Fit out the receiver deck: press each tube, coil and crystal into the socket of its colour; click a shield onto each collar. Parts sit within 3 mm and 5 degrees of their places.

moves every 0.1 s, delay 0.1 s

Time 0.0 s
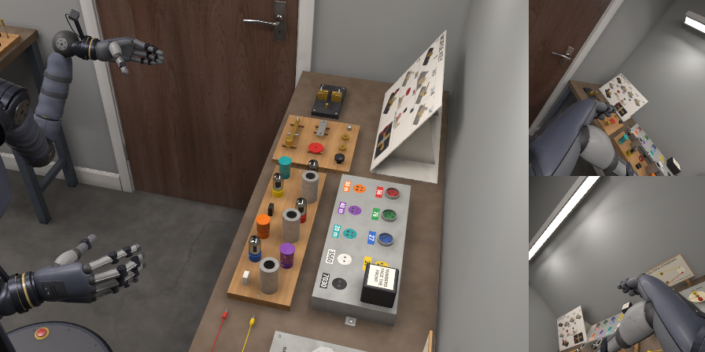C542 R430689419556514582581471450096t515488623i521606624m504606625r487607622l472604602e337751366 L415699589572520433432501427096t515512623i521394624m504394625r487393622l472396602e337756565

hold
B500500503
B500500510
B500500520
L499500501 B500500530
B500500539
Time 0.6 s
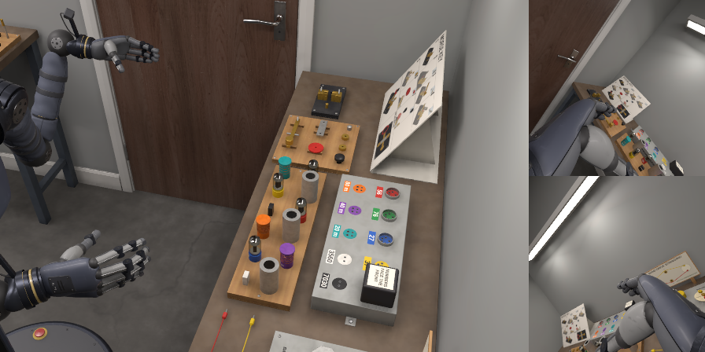C542 R433689425551514585584471454096t515488623i521606624m504606625r487607622l472604602e343751368 L409699594575520437436501423096t515512623i521394624m504394625r487393622l472396602e332756566

R500500501 B500500547
R500500501 B500500555
L499500501 B500500562
R500499501 B500500568
B500500572
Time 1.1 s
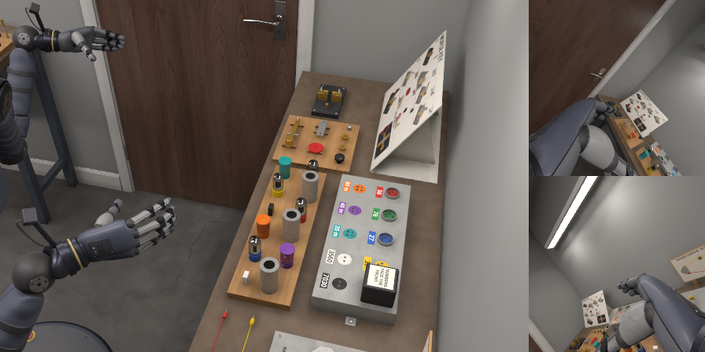C542 R441689451532514594592471473096t515488623i521606624m504606625r487607622l472604602e365751376 L381699611587520455454501411096t515512623i521394624m504394625r487393622l472396602e312756567

R500500501 B500500576
B500500579
B500500582
B500500582
B500500581
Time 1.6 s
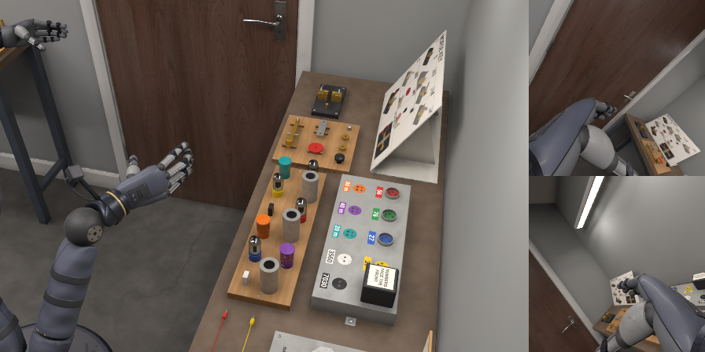C542 R441689489503514599596471501096t515488623i521606624m504606625r487607622l472604602e391751395 L336699624596520482482501402096t515512623i521394624m504394625r487393622l472396602e284756562

B500500578
B500500575
B500500571
B500500566
R500500499 B500500559
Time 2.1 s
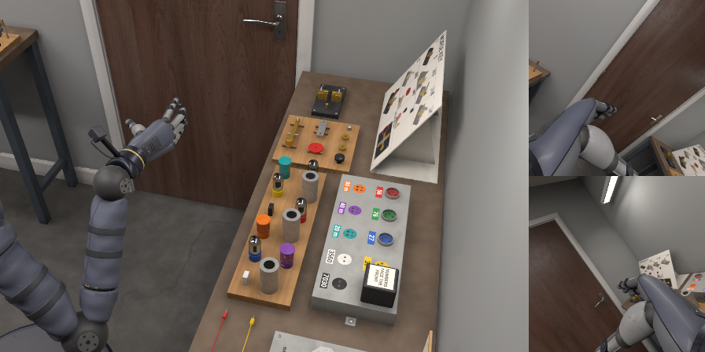C542 R432689523476514596592471528096t515488623i521606624m504606625r487607622l472604602e409751418 L294699624597520510510501400096t515512623i521394624m504394625r487393622l472396602e260756549

B500500551
B500500543
B500500535
R501500499 L502500500 B500500526
B500500516
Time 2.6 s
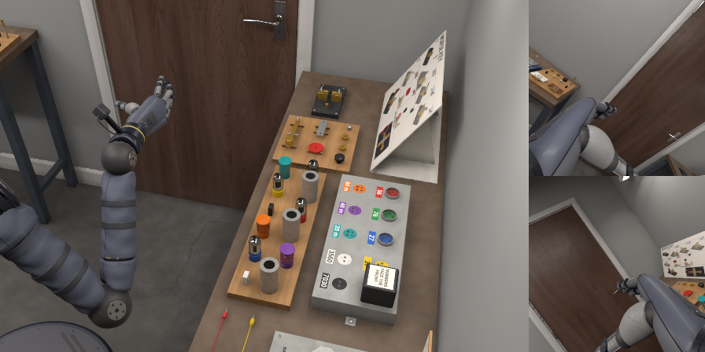C542 R423689540461514591586471541096t515488623i521606624m504606625r487607622l472604602e416751433 L271699619595520524525501403096t515512623i521394624m504394625r487393622l472396602e249756540

R501500499 B501500506
L501499500 B508500501
R501500499 B521500499
B535500499
B547500499
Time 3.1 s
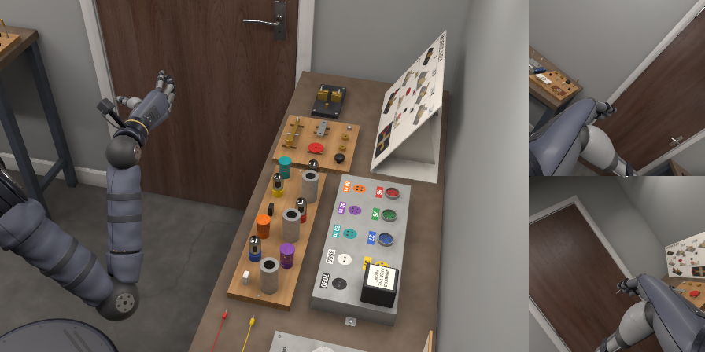C542 R427688545460514591586471542096t515488623i521606624m504606625r487607622l472604602e423751439 L275699623595520526526501403096t515512623i521394624m504394625r487393622l472396602e255756545

B556500499
B559500498
B558500498
B552500499
B543500500
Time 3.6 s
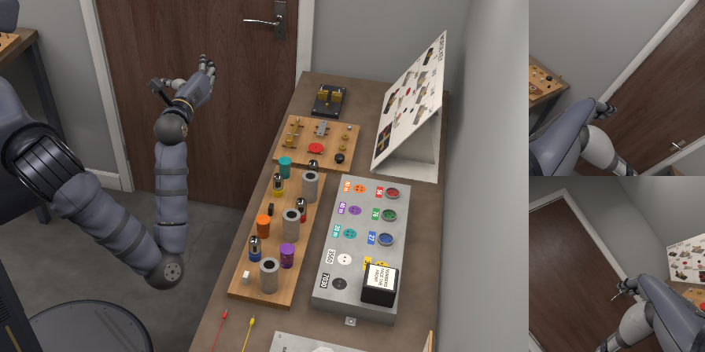C542 R451689567461514591586471542096t515488623i521606624m504606625r487607622l472604602e445751460 L299699645595521525525501403096t515512623i521394624m504394625r487393622l472396602e277756566

B531500500
B516500500
B505500497
B501500491
B503500482
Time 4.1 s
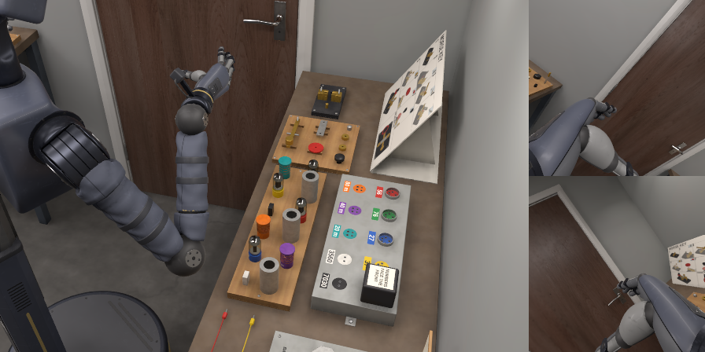C542 R457689571461514591586471541096t515488623i521606624m504606625r487607622l472604602e451751464 L306699651595520524524501403096t515512623i521394624m504394625r487393622l472396602e284756572

B505500472
L504501502 B507500463
R502501500 B509500455
R500499498 L501499499 B511499448
B512499441
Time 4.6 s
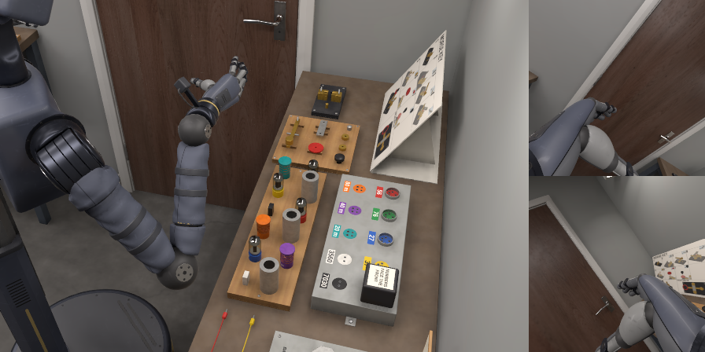C542 R469689557475514596592471528096t515488623i521606624m504606625r487607622l472604602e447751453 L332699659597520510510501401096t515512623i521394624m504394625r487393622l472396602e298756584

B513499435
R501501500 B515499430
R500500499 B516499426
L501500499 B516499423
R500500499 B516499420
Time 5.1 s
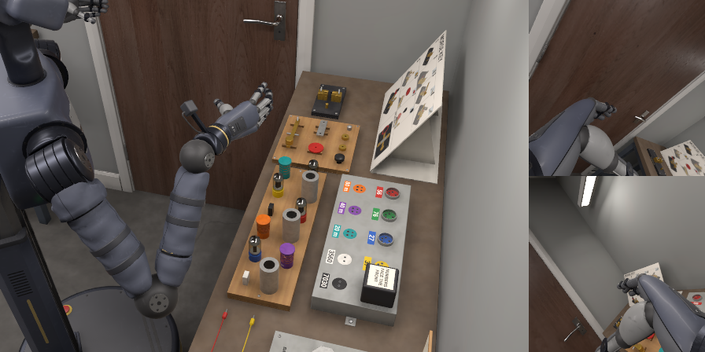C542 R486689528502514599596471503096t515488623i521606624m504606625r487607622l472604602e437751433 L380699663597520484483501401096t515512623i521394624m504394625r487393622l472396602e328756599

B516499418
B517498418
B517498419
B516499422
B515499425
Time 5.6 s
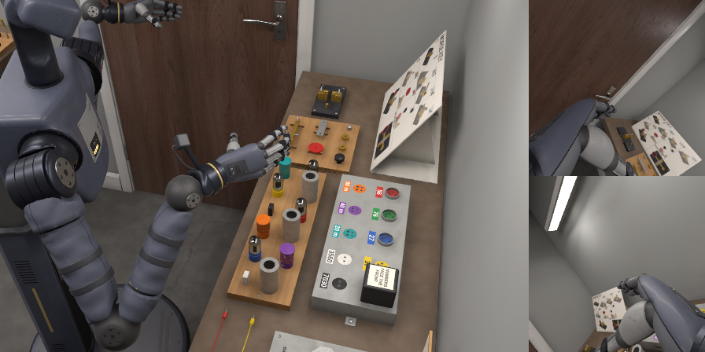C542 R495689491531514594592471474096t515488623i521606624m504606625r487607622l472604602e418751415 L435699651587520455454501411096t515512623i521394624m504394625r487393622l472396602e365756607

B515499428
B514499432
B513499438
B511499445
L499500501 B510499452
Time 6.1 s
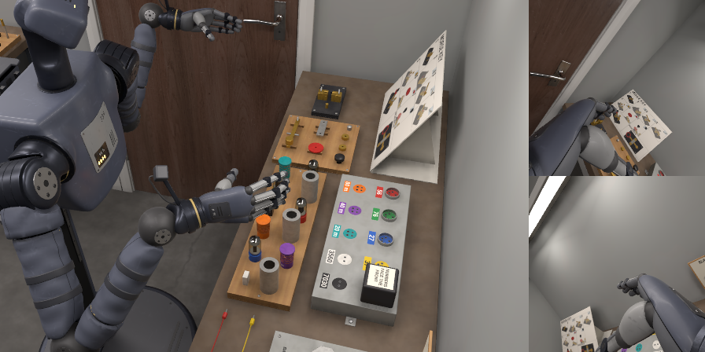C542 R493689460553514583583471452096t515488623i521606624m504606625r487607622l472604602e400751406 L474699630573520435434501425096t515512623i521394624m504394625r487393622l472396602e396756604

R499499501 B508499460
L498499501 B506499468
R500500501 B504499477
L499500501 B503499486
R500500501 L499500501
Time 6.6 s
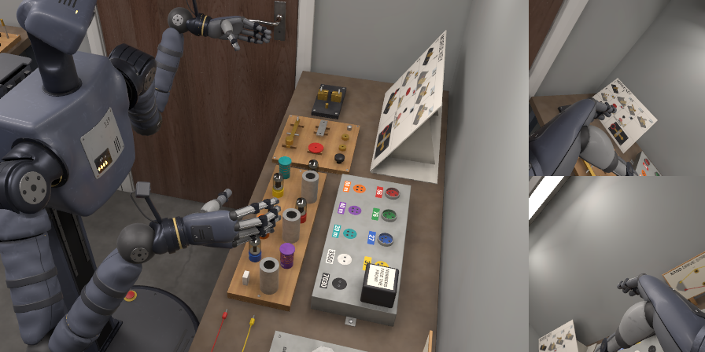C542 R489689447562514577577471443096t515488623i521606624m504606625r487607622l472604602e392751403 L489699618566520428426501433096t515512623i521394624m504394625r487393622l472396602e409756601

L499500501
hold
hold
hold
B500500500
hold
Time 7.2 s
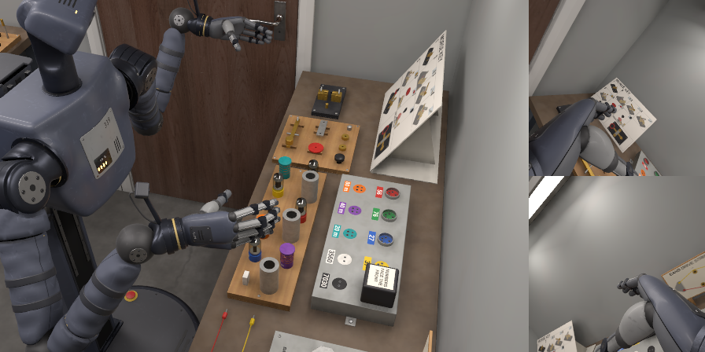C542 R490689447562514577577471443096t515488623i521606624m504606625r487607622l472604602e392751403 L489699618566520428426501433096t515512623i521394624m504394625r487393622l472396602e409756601

Li501500500r500511501l500502501
Li502500500m501500500r500542494l502524507
Li502500500m502500500r502563467l506554496
Lr503551448l507561468
Ll505539455
Ll501511465
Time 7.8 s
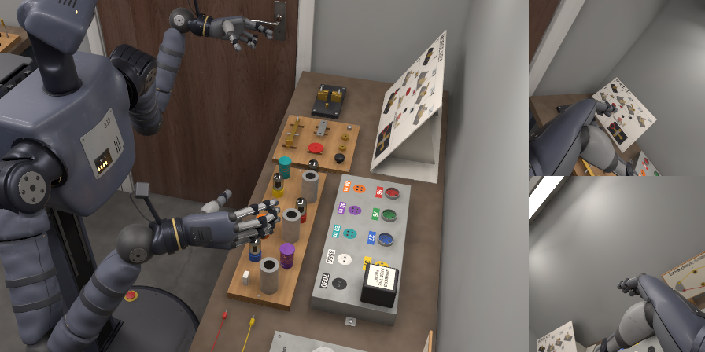C542 R490689447562514577577471443096t515488623i521606624m504606625r487607622l472604602e392751403 L489699618566520428426501433096t515512623i523394624m506394625r490460581l478459587e409756601

Ll500500486
Lr500499495l500499494
R500493500 Ll501499496
R500482500
R500470500
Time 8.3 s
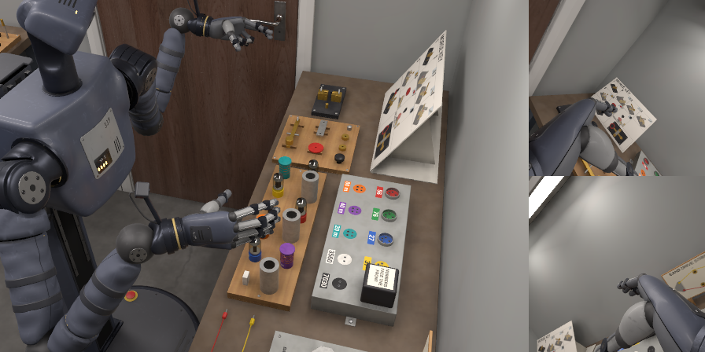C542 R490687447562514577577471443096t515488623i521606624m504606625r487607622l472604602e395750402 L489699618566520428426501433096t515512623i523394624m506394625r490460567l479461560e409756601

R500461500
R500462500
R500471500
R500483500
hold
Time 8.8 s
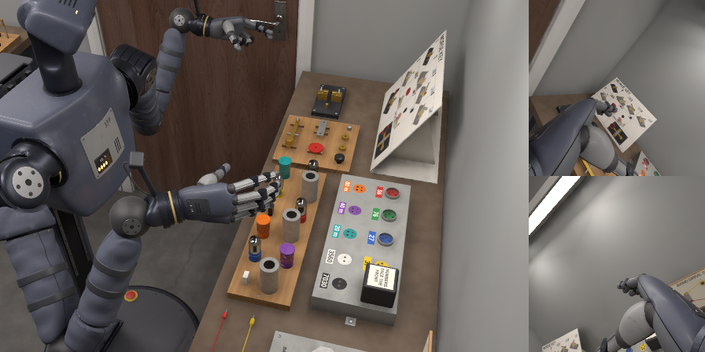C542 R490670447562514577577471443096t515488623i521606624m504606625r487607622l472604602e409740397 L489699618566520428426501433096t515512623i523394624m506394625r490460566l479461560e409756601

hold
hold
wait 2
L501500499
L504499496501502499500
L507498491502504499500
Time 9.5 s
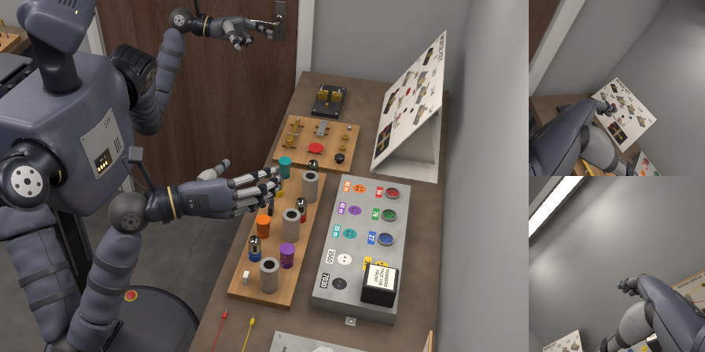C542 R490669447562514577577471443096t515488623i521606624m504606625r487607622l472604602e409740397 L489699618566520427426501433096t515512623i523394624m506394625r490460566l479461560e409756601

R500500500 L511497487503505498500
L515496483503506497500e514501500
L517495479504508497500e519500500
L519494474506510496500e521499501
L521492469507511495500e522498502
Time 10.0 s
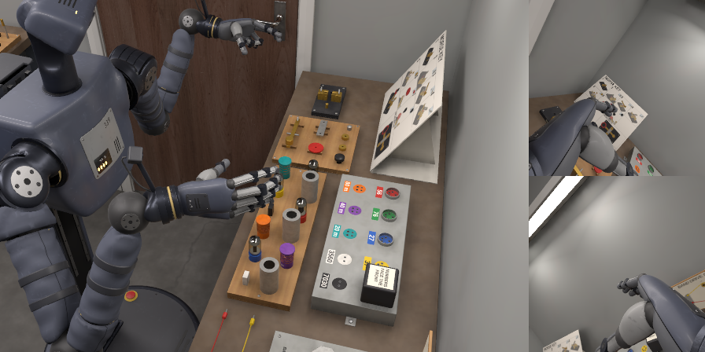C542 R490669447562514577577471443096t515488623i521606624m504606625r487607622l472604602e409740397 L497697609557523421418509443096t515512623i523394624m506394625r490460566l479461560e417756601

L522491465508513494500e524497502
L522489461509514493500e526495502
L521488457510514493500e528494502
L520487453511515492500e530493502
L518486450512516491500e532491502
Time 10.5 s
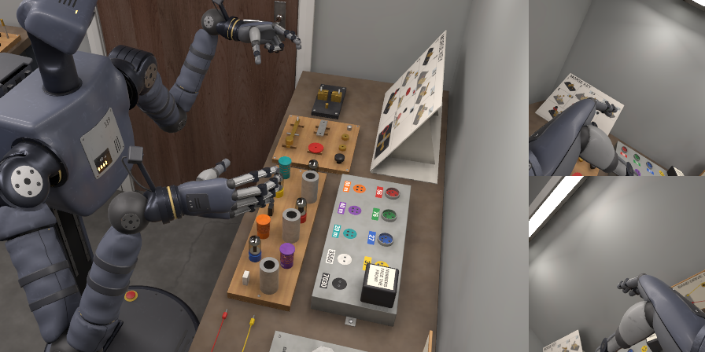C542 R490669447562514577577471443096t515488623i521606624m504606625r487607622l472604602e409740397 L508692587539531413409527468096t515512623i523394624m506394625r490460566l479461560e432753603

L515486448513516490500e532489502
L511486446515516489500e532487502
L508487444516517488500e532484502
L505488444516517487500e531482502
L501491446517516487500e530481502
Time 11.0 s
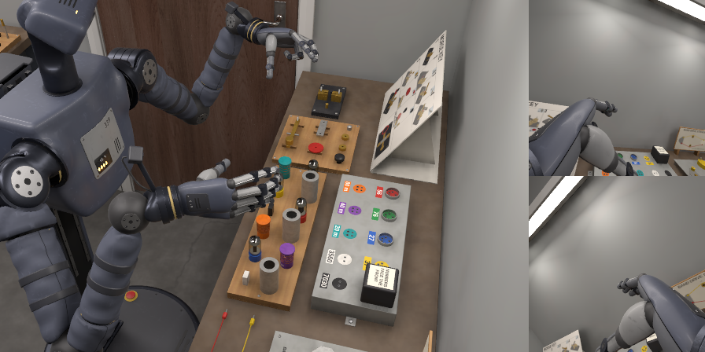C542 R490669447562514577577471443096t515488623i521606624m504606625r487607622l472604602e409740397 L514685558520549415413548508096t515512623i523394624m506394625r490460566l479461560e449745604

L498494448517516487500e529479503
L496498450518516486500e527477503
L494501453518515486500e525476503
L493504457518514486500e522475504
L492508462518514487500e520474505
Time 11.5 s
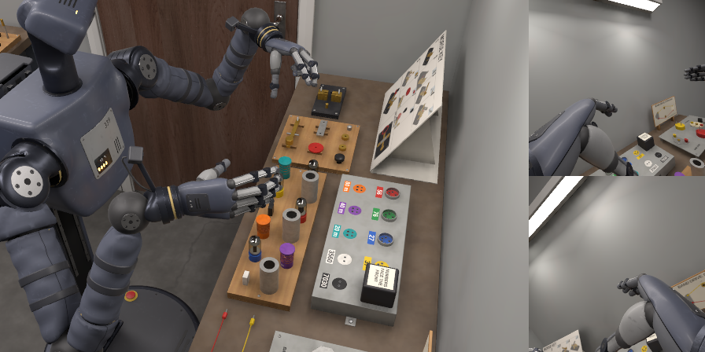C542 R490669447562514577577471443096t515488623i521606624m504606625r487607622l472604602e409740397 L512685532512572432435557549096t515512623i523394624m506394625r490460566l479461560e464732607

L493512467518513487500e517473505
L493515473518512488500e514473506
L494518478518511488500e512474505
L495520483517511489500e509475507
L497521488516510490500e506475508
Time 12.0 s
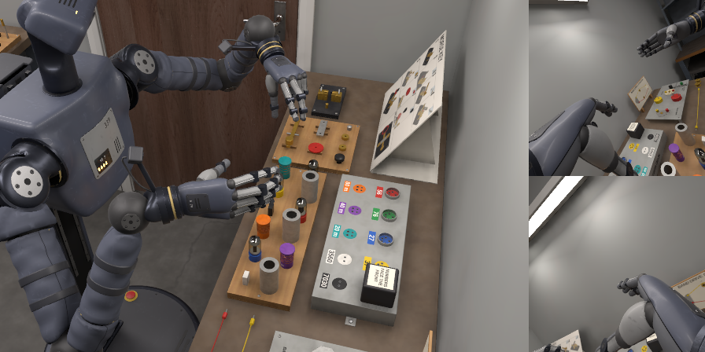C542 R490669447562514577577471443096t515488623i521606624m504606625r487607622l472604602e409740397 L509694517518589457462546580096t515512623i523394624m506394625r490460566l479461560e471717610

L498521493516509491500e505476508
L499521497515508492500e503477508
L500521500514507493500e501479508
L500521503513506494500e499481508
L500520505512506495500e498483509
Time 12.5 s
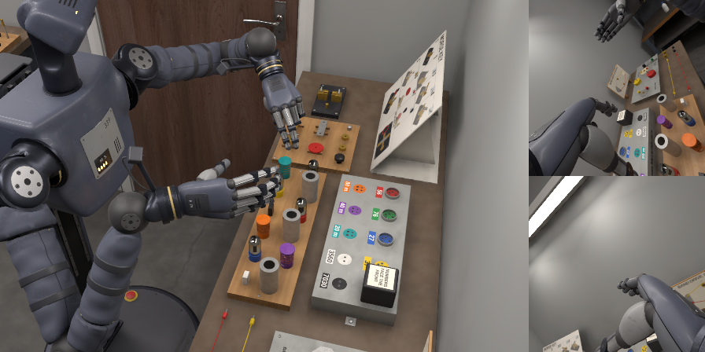C542 R490669447562514577577471443096t515488623i521606624m504606625r487607622l472604602e409740397 L509705516527594480481525595096t515512623i523394624m506394625r490460566l479461560e473705614

L501518507510505496500e497485508
L502516508509504497500e497487507
L502515509508504497500e496488507
L502513509508503498500e497490506
L501511508507502498500e498492503
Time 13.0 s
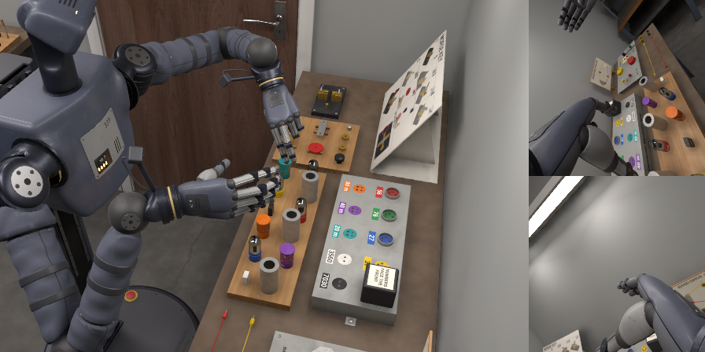C542 R490669447562514577577471443096t515488623i521606624m504606625r487607622l472604602e409740397 L510715521532595495491508599096t515512623i523394624m506394625r490460566l479461560e471698617

L501509507505502498500e497494504
L500507505503502499500e497495504
L500505504503501500500e499496502
L501503503
hold
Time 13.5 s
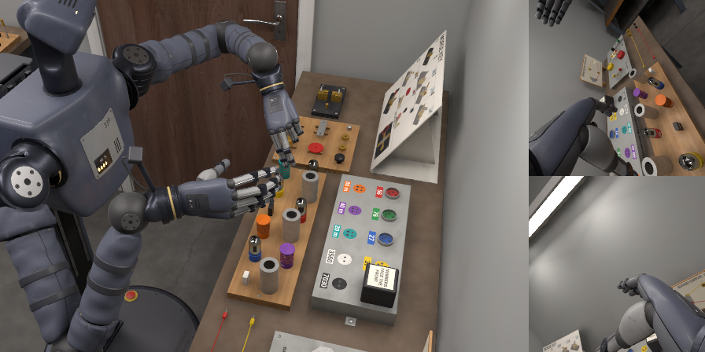C542 R490669447562514577577471443096t515488623i521606624m504606625r487607622l472604602e409740397 L510719524534594502494500600096t515512623i523394624m506394625r490460566l479461560e470696619

hold
hold
L497500506500504499500t500495501i500509501m500506500
L495501513500508499500t500488501i500515501m500512500
L493505521500512499500t500488501i501514500m500512500
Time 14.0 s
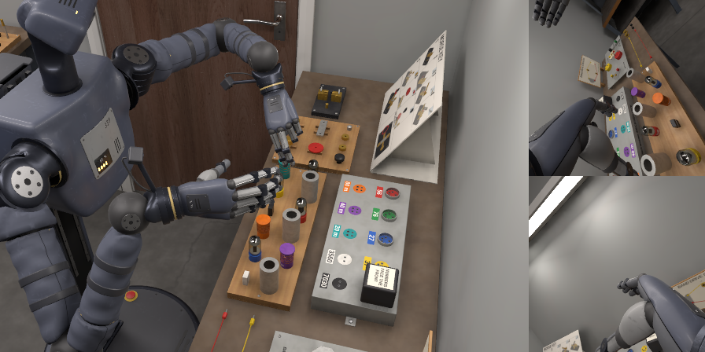C542 R490669447562514577577471443096t515488623i521606624m504606625r487607622l472604602e409740397 L510719527535594500499500600090t515507624i523404626m506400625r490460566l479461560e467695621

L492512525500515500500t500487500i501511500m500512500
L492525525500515500500t500488500i500512500m500512500
L493537522500513500500t500487500i500506500m500512500
L495543514500509500500t500494500i500505500m500506500
L498542507t500496500i500503500m500505500
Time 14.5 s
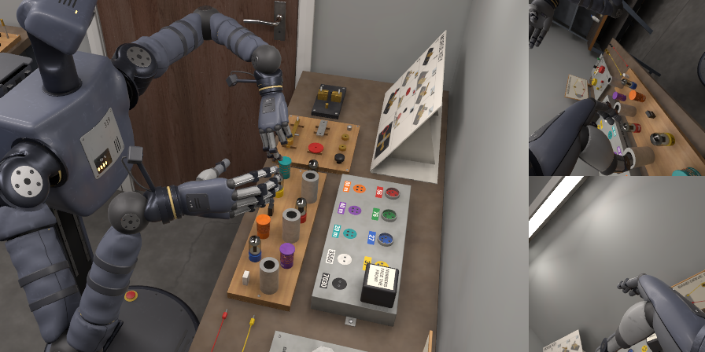C542 R490669447562514577577471443096t515488623i521606624m504606625r487607622l472604602e409740397 L506734538534594492523500597055t515488624i524418625m506418625r490460566l479461560e454691630

L499534503500502500500t500501500i500501500m500501500
L499523501t500488499i499506500m500507499r500500498l500500499
L500511500t500498500i500501500m500502500r500500499l500501500
L500503500t501488499i500506499m500506499r500500499l500500499
Lt500504500i500498500m500498500r500500501l500500501
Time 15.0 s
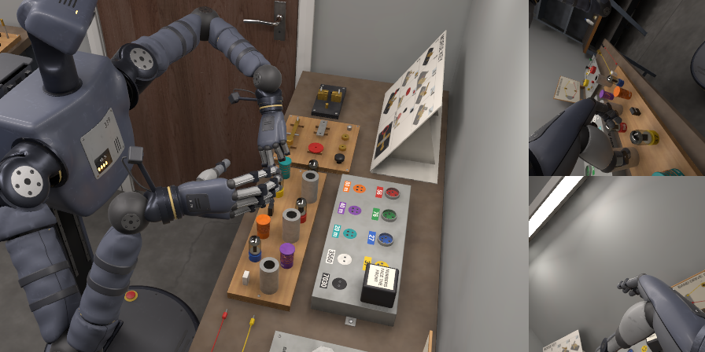C542 R490669447562514577577471443096t515488623i521606624m504606625r487607622l472604602e409740397 L506745538534594491525500597044t515482624i523423625m506423625r490460565l479461559e454692630

Li500498500
L500502500t499499501i500503501m501503501
L500512500t500496500m500504500
L500523500500499500500t500495500i500505500m500505500
L500529500t500495500i500506500m500505500
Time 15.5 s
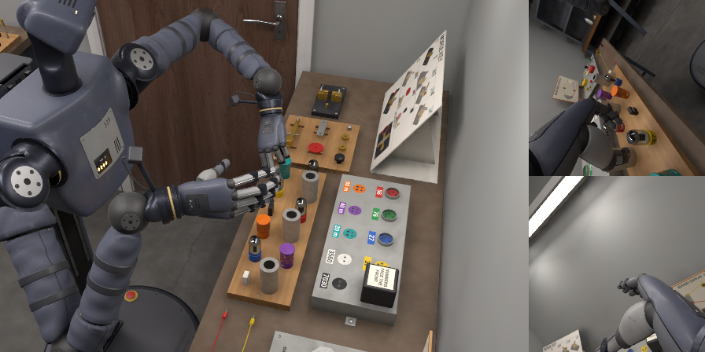C542 R490669447562514577577471443096t515488623i521606624m504606625r487607622l472604602e409740397 L506750539534594491524500597038t515479624i523427626m506426625r490460566l479461560e454693630

L500530500i500506499
L500523500t500496500i500506500m500505500
L500515500500499500500t500496500i500506500m500505500
L500507500t500496500m500505500
Lt500501500i500501500m500505500
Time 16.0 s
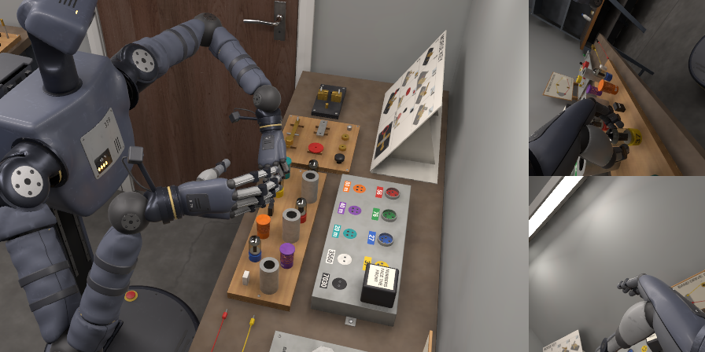C542 R490669447562514577577471443096t515488623i521606624m504606625r487607622l472604602e409740397 L506761539534594492523500597026t515475625i524434626m506434625r490460566l479461560e455697629

Lt500501500m500505500
R500500500 Lt500494499i500504499m500502499
Lt501485497i499507498m500503498r500500497l500500498
Ll501500497
L500498500t502484496i499508498m500506498r500500497
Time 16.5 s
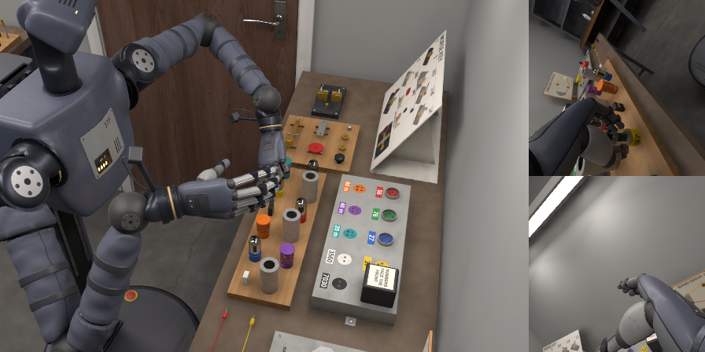C542 R490669447562514577577471443096t515488623i521606624m504606625r487607622l472604602e409740397 L506761539534594492523500597023t515473625i524436625m506435625r490460564l479461558e455697629

L500487500r500500497l501499497
L500474499r500500497
L503462496500499499500i498509497m499507497r500500497l500500498
L507455491500497500500t502484495r500500497l500500498
L516458480500495501500l500500498
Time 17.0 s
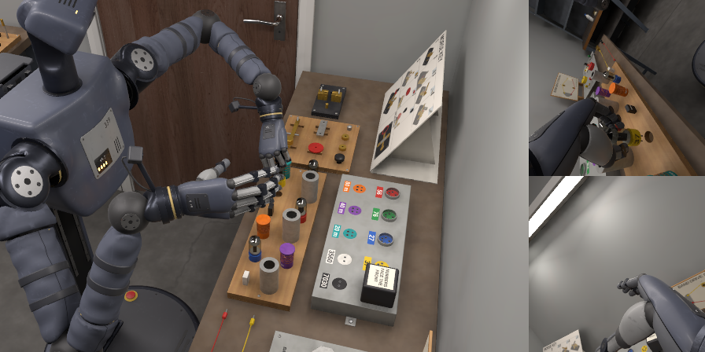C542 R489669447562514577577471443096t515488623i521606624m504606625r487607622l472604602e409740397 L507746537535593492521500598023t515473624i524436625m506435625r490460560l479460554e455694629

L524467470500492501500t502483495r500499497l500499498e533515476
L531480463500490501500i499510497l500499498e539516469
L534490459500488500500
L535497458500488500500t502482495m500508497r499499499l500499499
L535499458500488500500t502480494i498511497l500499499
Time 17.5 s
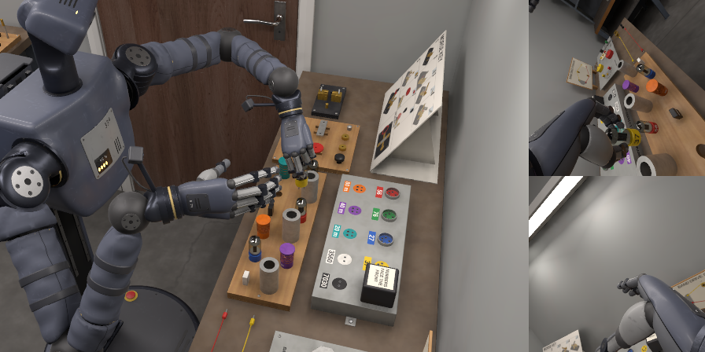C542 R490669447562514577577471443096t515488623i521606624m504606625r487607622l472604602e409740397 L524736518534594499502500600022t515473624i524436625m506435625r490459557l479459552e475703612

L535500458500488500500r499499499
L535500458500488500500r500499499
L535501458499488500500
L535501457499488500500
L535501458500488500500
